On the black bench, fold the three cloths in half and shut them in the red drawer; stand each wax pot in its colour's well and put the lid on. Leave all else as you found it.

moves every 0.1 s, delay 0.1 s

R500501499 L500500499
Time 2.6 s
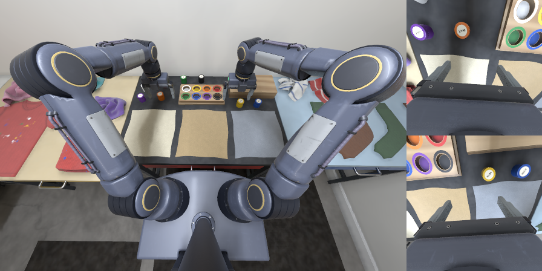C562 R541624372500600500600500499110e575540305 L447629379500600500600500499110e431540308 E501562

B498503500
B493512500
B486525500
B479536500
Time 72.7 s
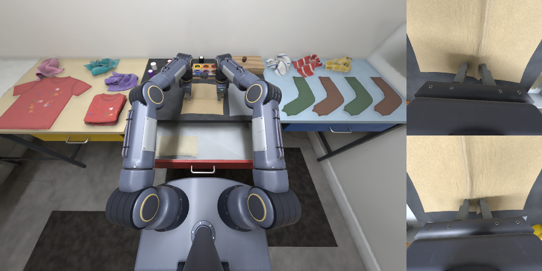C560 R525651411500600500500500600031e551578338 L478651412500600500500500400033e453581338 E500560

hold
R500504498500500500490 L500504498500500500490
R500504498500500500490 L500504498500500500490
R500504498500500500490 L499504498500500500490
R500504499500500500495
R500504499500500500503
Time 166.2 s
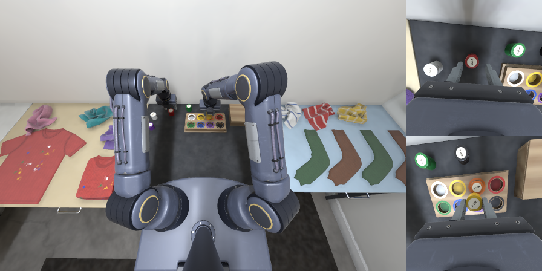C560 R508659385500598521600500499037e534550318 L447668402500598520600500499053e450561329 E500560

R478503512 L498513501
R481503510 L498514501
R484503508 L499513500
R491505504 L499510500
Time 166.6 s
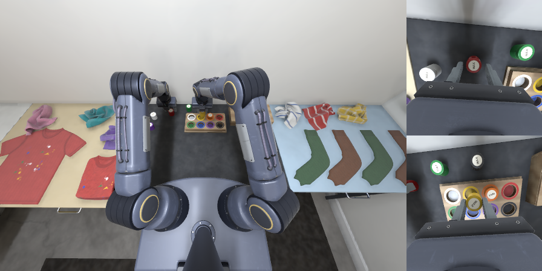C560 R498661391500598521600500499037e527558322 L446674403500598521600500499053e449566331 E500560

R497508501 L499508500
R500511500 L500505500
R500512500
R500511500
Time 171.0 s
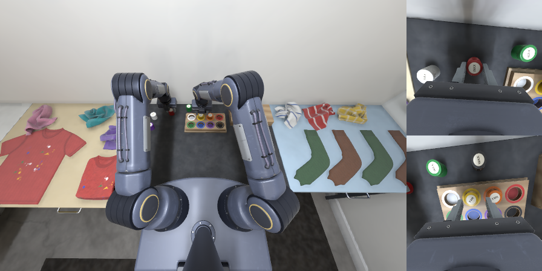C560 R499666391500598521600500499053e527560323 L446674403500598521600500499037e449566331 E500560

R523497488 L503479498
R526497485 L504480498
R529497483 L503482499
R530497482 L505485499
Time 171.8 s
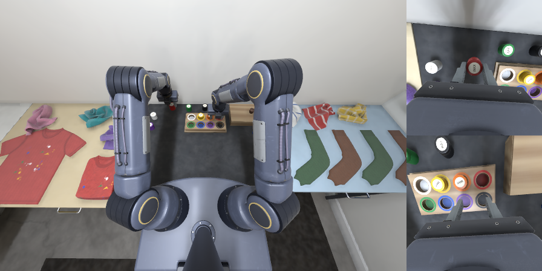C560 R522662378500598521600500499053e541547317 L452660402500598521600500499037e453558326 E500560

R532499485 L528498495
R533500486 L531498495
R533501489 L533498495
R534502491 L534498494
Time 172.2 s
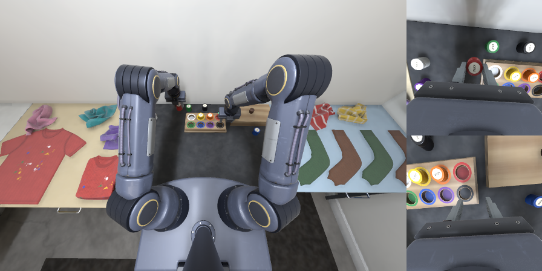C560 R537661372500598521600500499053e550543313 L463659401500598521600500499037e460556325 E500560

R536503493 L534499494
R537503493 L533499494
R538504493 L533499494
R538504494 L532499494
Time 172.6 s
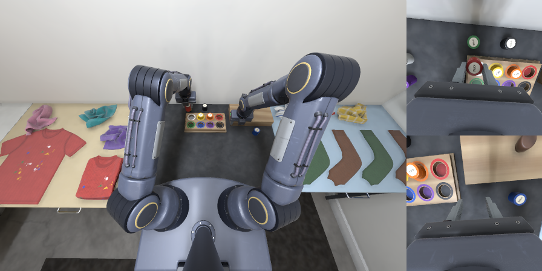C560 R552662369500598521600501499053e561542311 L478659399500598521600500499037e469556323 E500560

R538504494 L532500494
R536505493 L532501494
R533505494 L533502494
R529505495500500499503 L533502494
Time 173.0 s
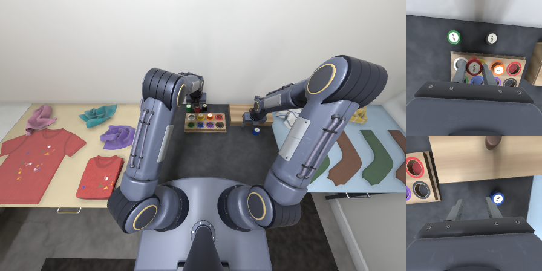C560 R569664367500598521600500499053e572543309 L493658396500598521600500499037e477557321 E500560

R526505496 L534502494
R522506497 L534502493
R514508498 L534502494
R506510499 L532502494
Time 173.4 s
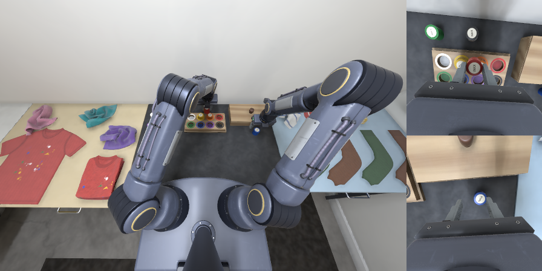C560 R581666365500598521600500499056e579545308 L508659394500598521600500499037e485561319 E500560

R502512499 L529502495
R502513499 L526503495
R502513499 L522503495
R502513499 L518503496
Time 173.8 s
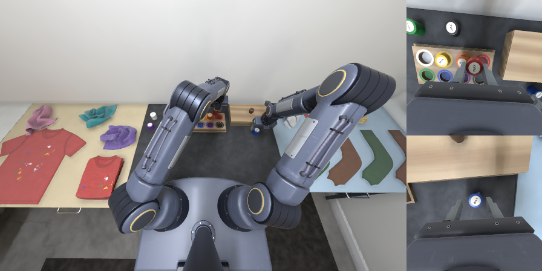C560 R583671365500598521600500499056e581548311 L521660392500598521600500499037e493565317 E500560

R501511500 L510506497
R501509500 L503509499
L500511500
L500511499
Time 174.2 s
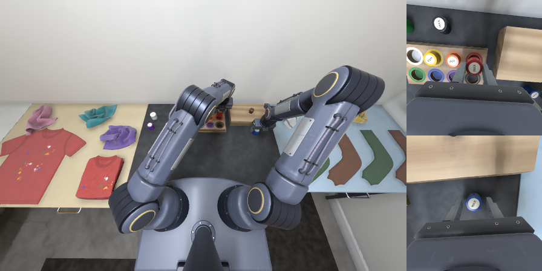C560 R584676365500598521600500499056e582551314 L527663391500598521600500499037e496568317 E500560

R499501499 L500510498
L500509499
hold
L499501499
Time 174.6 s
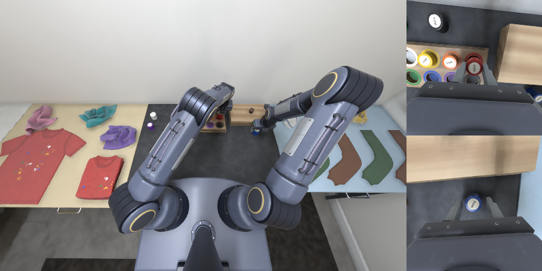C560 R584677365500598521600500499056e582552314 L527667391500598521600500499037e496571318 E500560

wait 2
R499500499
hold
R498499499 L498500499
hold
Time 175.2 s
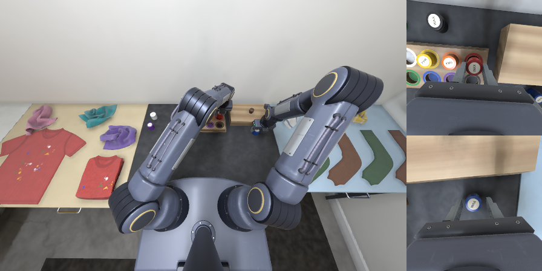C560 R584676365500598521600500499056e582551314 L527667391500598521600500499037e496571318 E500560

L498500499
hold
hold
R499500499500500500496 L499502500
L499505500
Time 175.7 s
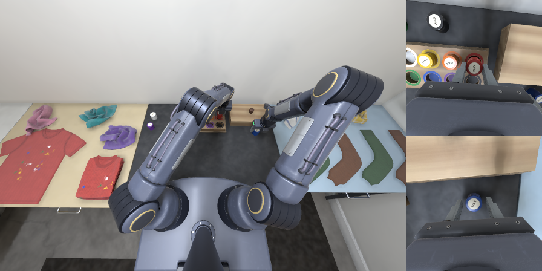C560 R584676365500598521600500499056e582551314 L527667391500598521600500499037e496570318 E500560

L499506499
L499506499
R499500499500500500496 L499507499
L499507499
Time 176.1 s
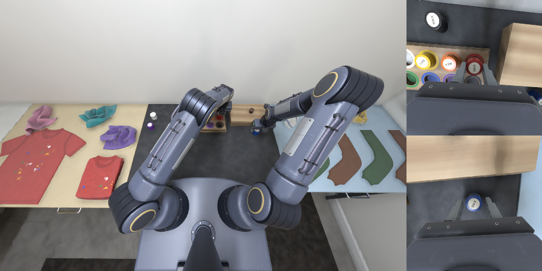C560 R584676365500598521600500499048e582551314 L527670392500598521600500499037e497572319 E500560

R499501499500500500496 L499507499
L499507499
R499500499500500500496 L499506500
L499504499
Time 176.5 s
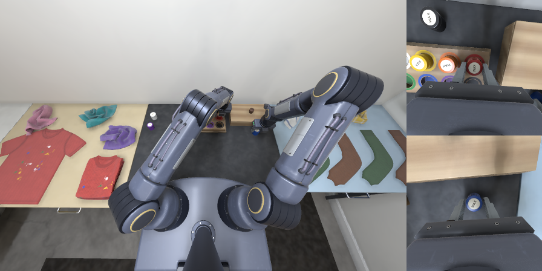C560 R584676365500598521600500499040e582552314 L527673391500598521600500499037e497574320 E500560

R500500499500500500496 L499502499
hold
R499500499501500500496 L499501499
hold
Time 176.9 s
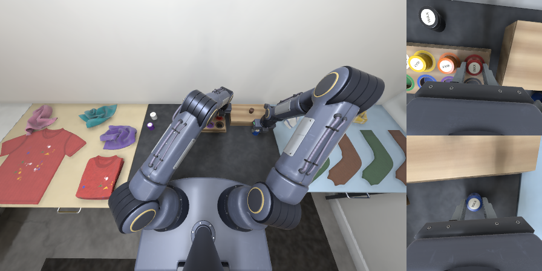C560 R584676365500598521600500499037e582552314 L527673392500598521600500499037e497574320 E500560

hold
L499501499500500500516
hold
hold
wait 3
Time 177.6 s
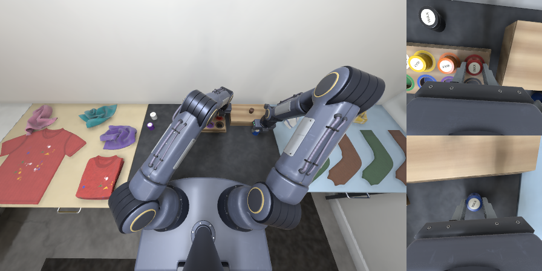C560 R584676365500598521600500499037e582551313 L527673392500598521600500499045e497574320 E500560

L499501499
hold
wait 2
L498496499
L496491498
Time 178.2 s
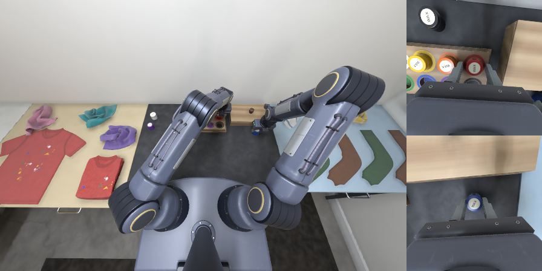C560 R584676365500598521600500499037e582551313 L527674392500598521600500499053e497574320 E500560

L495487498
L494485499
R499495499 L493486498
R498489499 L491488498e498490495
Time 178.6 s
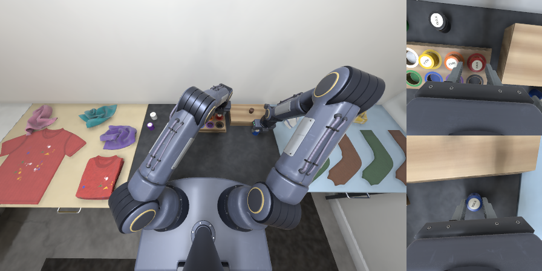C560 R584676365500598521600500499037e582551313 L525668391500598521600500499053e496570319 E500560

R497484499 L486492497e496490496
R497481499 L480496496
R497479500 L473498495
R496479500 L470498494
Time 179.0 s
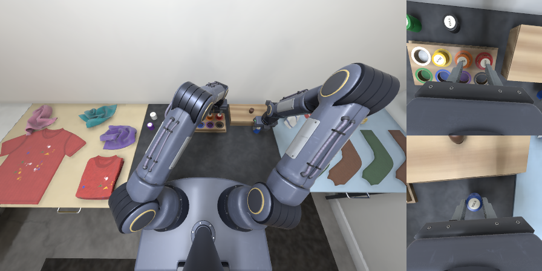C560 R583668365500598521600500499037e581547309 L518664390500598521600500499053e493565317 E500560

R496481499 L467497494
R495486499 L466498494
R489491500 L464499493
R482495501 L462499493
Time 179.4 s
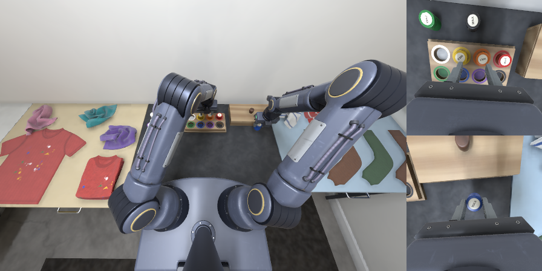C560 R581661366500598521600500499037e580543305 L504663388500598521600500499053e486558317 E500560

R475497502 L461498493
R470498502 L461498493
R466498502 L460499493
R465498502 L461500493
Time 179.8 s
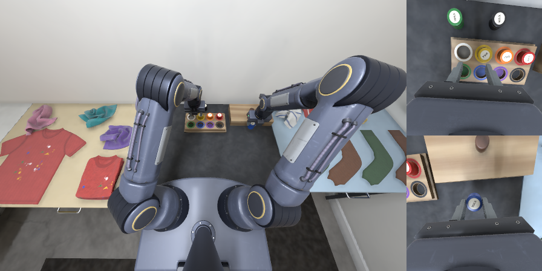C560 R570659366500598521600500499037e574541305 L487662385500598521600500499053e476552317 E500560

R462498503 L462500493
R462498503 L464500493
R461498503 L463500493
R462499503 L464501493
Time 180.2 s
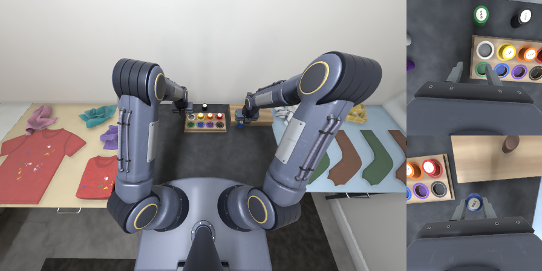C560 R554658368500598521600500499037e564540308 L471662382500598521600500499053e465548317 E500560

R463499503 L463502493
R464499503 L462503493
R465500503 L462503492
R465501503 L461503492
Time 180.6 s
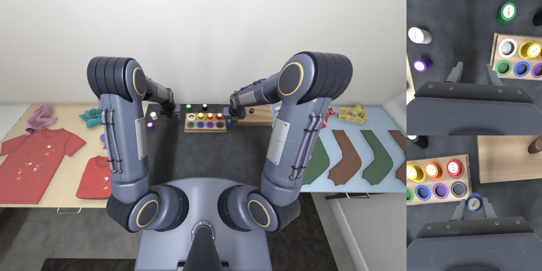C560 R536658370500598521600500499037e551540310 L452663379500598521600500499053e451546316 E500560

R465501504 L461503493
R464502505 L462503493
R464502505 L465503493
R463502505 L465503493
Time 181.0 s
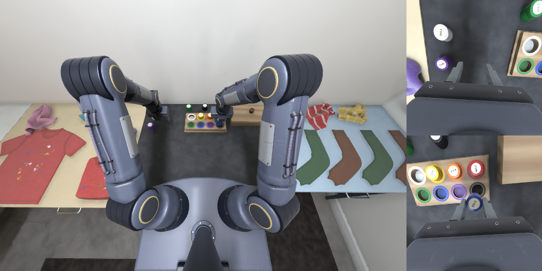C560 R520658372500598521600500499037e541543312 L436664376501598521600500499053e440546315 E500560

R465502504 L468504494
R466503505e482509506 L471504495
R469503504 L475504495
R473503504 L479505496
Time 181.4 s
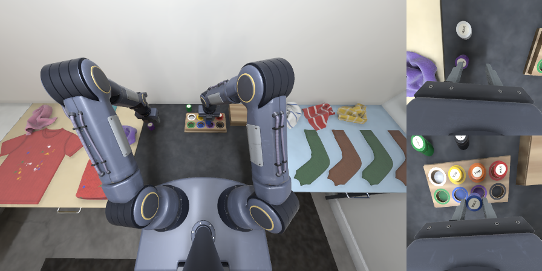C560 R505660375500598521600500499037e532547314 L423666374501598521600500499053e431547314 E500560

R477503503 L486507498
R481503502 L493509499
R490505501 L497511500
R497509500 L497513500
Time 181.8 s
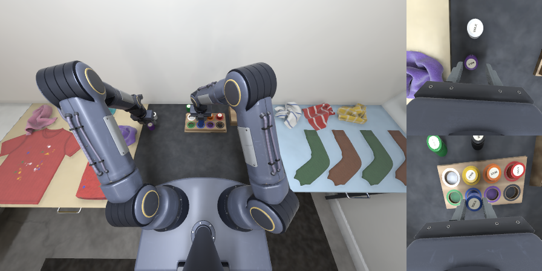C560 R497661376500598521600500499037e527549315 L418669374501598521600500499053e428549315 E500560

R500511499 L497514500
R500512499 L497513499
R500511499 L498511499
R501508499 L499509500
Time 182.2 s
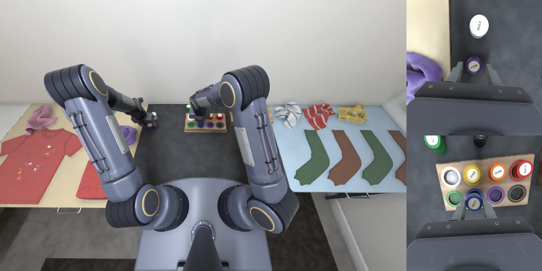C560 R496665376500598521600500499037e525552316 L417675374501598521600500499053e426553318 E500560

R501505499
L500501499
hold
hold
hold
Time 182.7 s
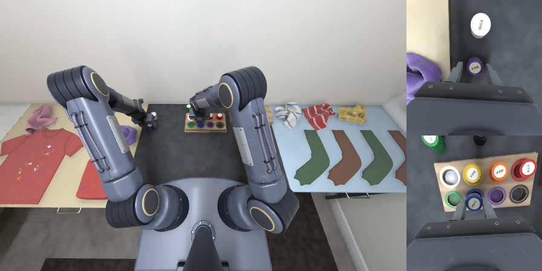C560 R496667376500598521600500499037e524553317 L416676374500598521600500499053e425554319 E500560

hold
R502500499 L502500499
hold
R502501500 L502500499
hold
R501500499
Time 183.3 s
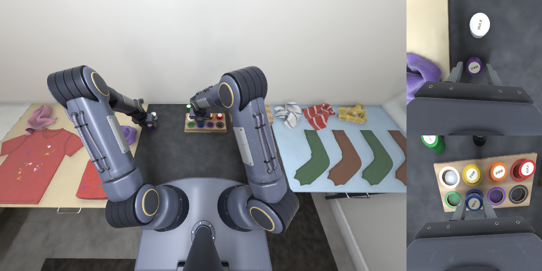C560 R497667376500598521600500499037e524553317 L417676374500598521600500499053e426554319 E500560

hold
R501501499 L501501499500500500496
R501504499
R501506500
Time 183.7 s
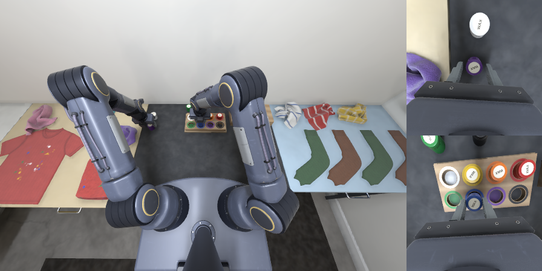C560 R497667376500598521600500499037e524553317 L417677374501598521600500499053e426554319 E500560

R502506500
R502506499 L501500500500500500496
R501507499
R500507499 L500500499500500501496
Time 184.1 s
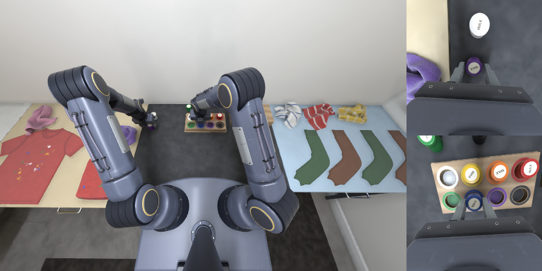C560 R497670376500598521600500499037e524555319 L417677374501598520600500499045e426555319 E500560

R501507499
R501506499 L501500499500500500496
R501505499
R500504499 L501500499501500500496
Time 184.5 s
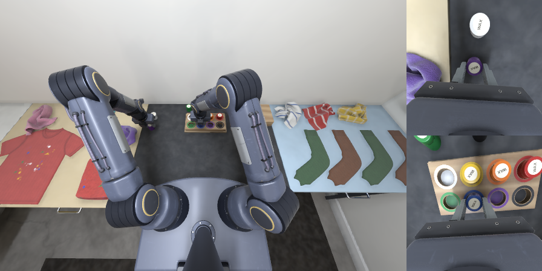C560 R497673376500598521600500499037e523556319 L417676374500598520600500499038e426554319 E500560

hold
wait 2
R501501499500500500516
hold
hold
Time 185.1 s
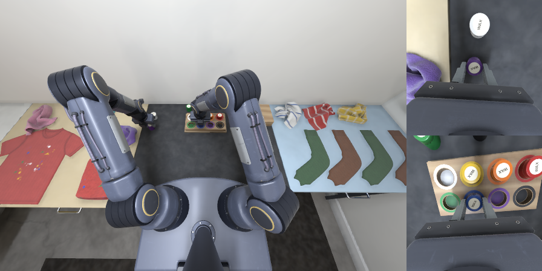C560 R497673376500598521600500499037e523557320 L417676374500598521600500499037e426554319 E500560

hold
hold
R501500499
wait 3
R501496500
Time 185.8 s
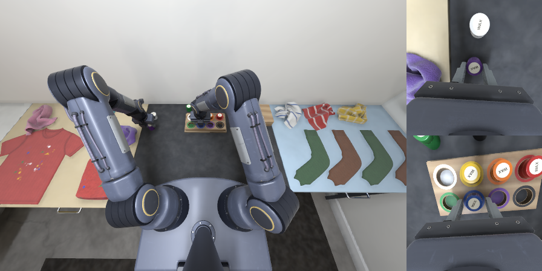C560 R497673376500598521600500499053e523557320 L417676374500598521600500499037e426554319 E500560

R501492500
R501488500
R501486501
R501486501
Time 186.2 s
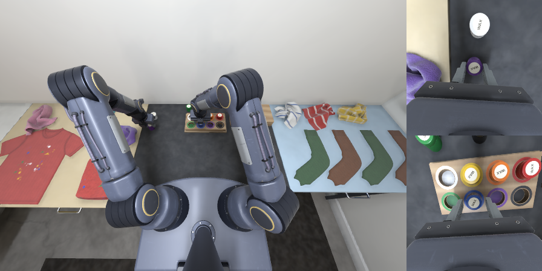C560 R497670377500598521600500499053e524555319 L417676374500598521600500499037e426554319 E500560

R501487504
R504489516
R508492529
R509494538
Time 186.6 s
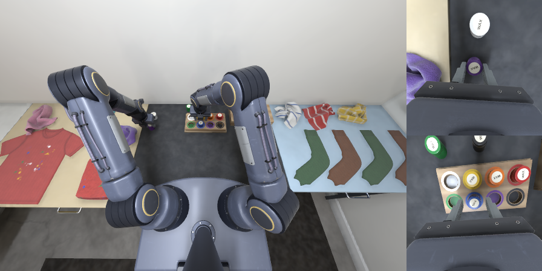C560 R498664382500598521600500499053e527555320 L417676374500598521600500499037e426554319 E500560

R509495541
R509499538
R508503533
R506505529
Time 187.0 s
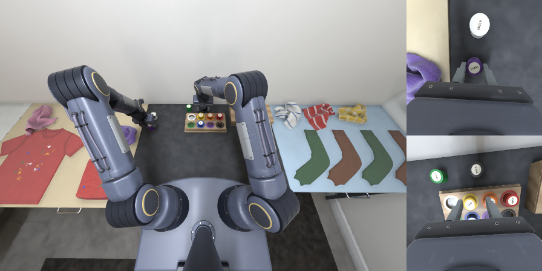C560 R501662397500598521600500499053e530562326 L417676374500598521600500499037e426554319 E500560

R506506527500500500503
R506507524
R505507519
R503509512
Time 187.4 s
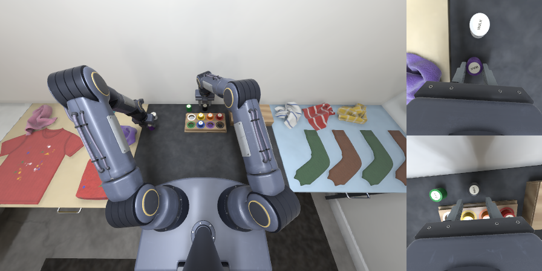C560 R503665410501598520600500499056e531573332 L417676374500598521600500499037e426554319 E500560

R502512505
R501513502
R501514502
R501515502
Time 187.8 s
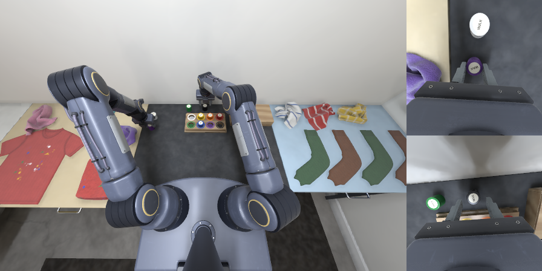C560 R504669414500598520600500499056e530580335 L417676374500598521600500499037e426554319 E500560

R501514501
R501511501
R501509500
R501505499
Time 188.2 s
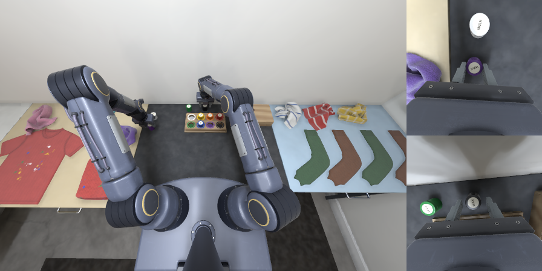C560 R504675415500598521600500499056e530584336 L417676374500598521600500499037e426554319 E500560

hold
R501500499
hold
R501501499500500500496
hold
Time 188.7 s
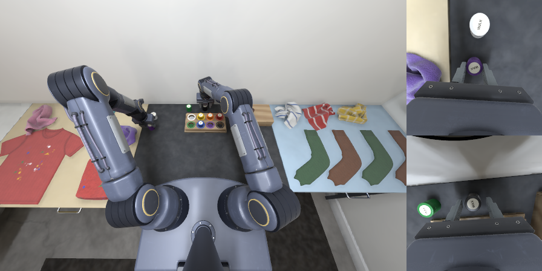C560 R504676415500598521600500499056e530585336 L417676374500598521600500499037e426554319 E500560

hold
R500500499
R500500499501500500496
hold
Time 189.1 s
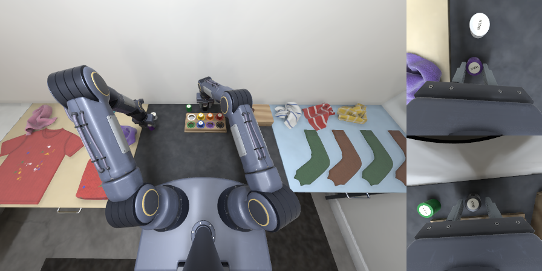C560 R504676415500598521600500499048e530585337 L417676374500598521600500499037e426554319 E500560

R501500499500500500496
hold
R501500499500500501496
hold
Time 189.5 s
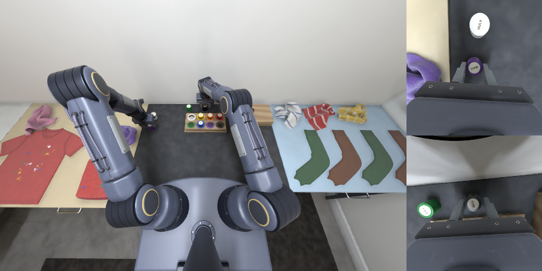C560 R504676415500598521600500499040e530585336 L417676374500598521600500499037e426554319 E500560

R501500499500500500496
hold
R501501499500500500496
hold
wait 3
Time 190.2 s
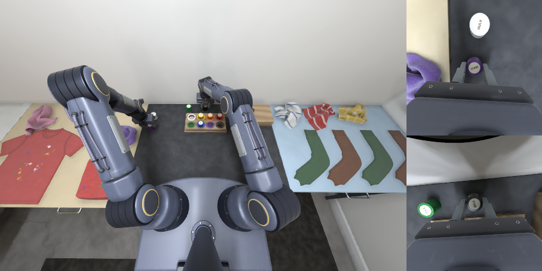C560 R504676415500598521600500499037e530585337 L417676374500598521600500499037e426554319 E500560

R501495498
R501488497
R501482498
R502480497
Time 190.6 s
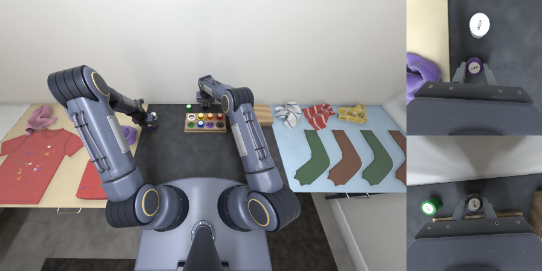C560 R504672414500598521600500499037e530582336 L417676374500598521600500499037e426554319 E500560

R502478497
R502478497
R502480496
R503484495
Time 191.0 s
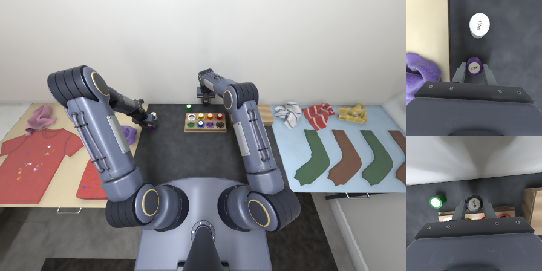C560 R505663414500598521600500499037e531577334 L417676374500598521600500499037e426554319 E500560

R507488488
R512493481
R516495474
R518496470
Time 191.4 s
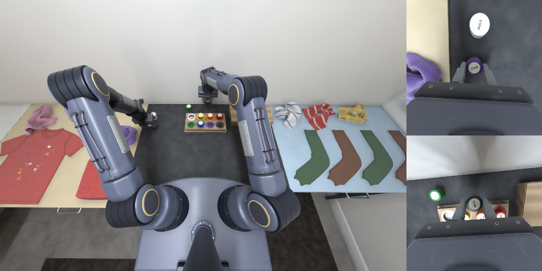C560 R509658406500598521600500499037e535565329 L417676374500598521600500499037e426554319 E500560

R518497469
R518498470
R517500472
R516501474
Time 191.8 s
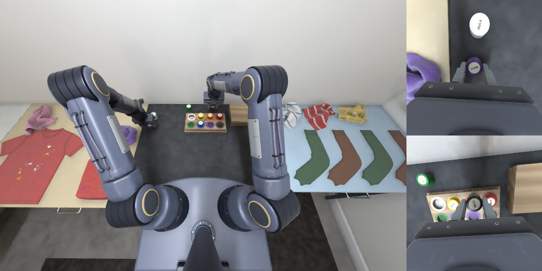C560 R516657395500598521600500499037e539556324 L417676374500598521600500499037e426554319 E500560

R515502474
R515503475
R515503476
R514504477
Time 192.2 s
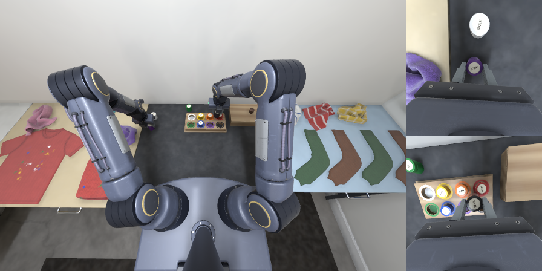C560 R523658384500598521600500499037e543549319 L417676374500598521600500499037e426554319 E500560

R511504480
R509504485
R506507491
R503511496
